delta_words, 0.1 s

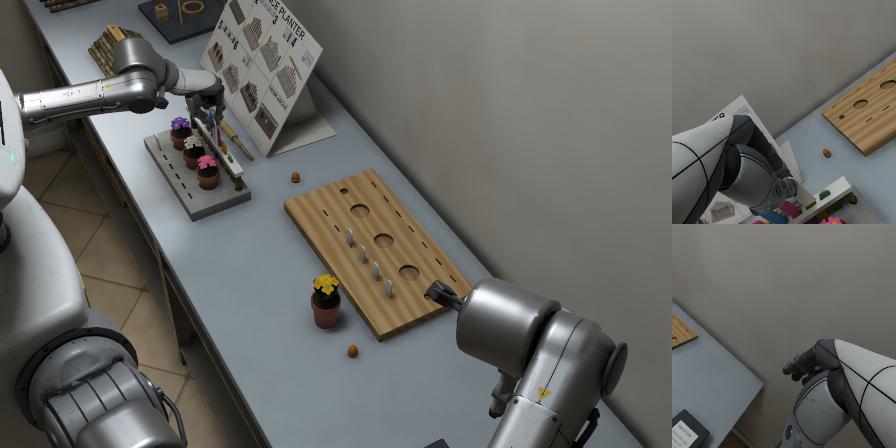R 244 812 521, 0 100 0, 79 0 61, 104, tips 9 -10 133, 25 112 135, 7 113 135, -11 113 131. L -235 1126 1340, 12 99 7, -86 14 -49, 0, tips 18 -45 133, 18 -57 135, 7 -48 68, -11 -46 60. Base. Camera 1327, 2 73 68, 100 -2 0

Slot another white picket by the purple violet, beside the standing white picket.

R right 0 tipaway 0 L left 47 away 25 tipaway 0 open 1t506461476i509541472m500500500r500501500 B500500500
